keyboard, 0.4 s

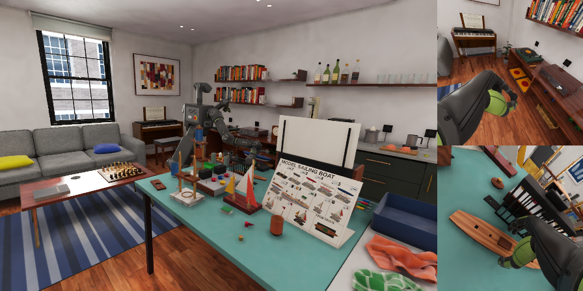R 262 595 1561, -2 100 -2, -63 -3 -78, 67, tips 15 6 125, 24 88 125, 6 87 125, -10 40 66, -21 39 59. L 148 237 2804, 56 71 43, 59 2 -80, 3, tips 15 -33 124, 16 -58 125, 6 -45 63, -10 -43 56, -22 -42 51. Base. Camera 1404, 1 24 97, 100 -3 0

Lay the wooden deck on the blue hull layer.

R> a1 f13 L> x3
